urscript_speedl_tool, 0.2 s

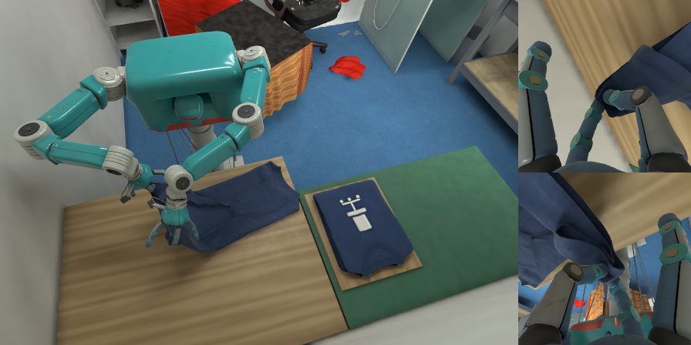R -375 912 482, 12 98 16, -46 -9 89, 0, tips 0 -4 121, 75 0 122, 0 7 125, -76 0 122. L -271 910 279, -17 75 -64, -48 50 72, 0, tips 0 7 120, 75 0 122, 0 -5 125, -75 0 122. Base. Camera 1132, 0 86 50, 100 0 0

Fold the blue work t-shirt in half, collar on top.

speedl(in_tool([0.055, -0.003, 0.053, -0.01, 0.09, 0.01]), a=5) # right
rq_move(255) # right
set_thumb([0.000, 0.000, 0.000]) # right
set_index([0.000, 0.000, 0.000]) # right
set_middle([0.000, 0.000, 0.000]) # right
set_ring([0.000, 0.000, 0.000]) # right
speedl(in_tool([0.016, 0.036, 0.067, 0.07, 0.09, -0.01]), a=5) # left
rq_move(255) # left
set_thumb([0.000, 0.000, 0.000]) # left
set_index([0.000, 0.000, 0.000]) # left
set_middle([0.000, 0.000, 0.000]) # left
set_ring([0.000, 0.000, 0.000]) # left
set_base([0.000, 0.000, 0.00])
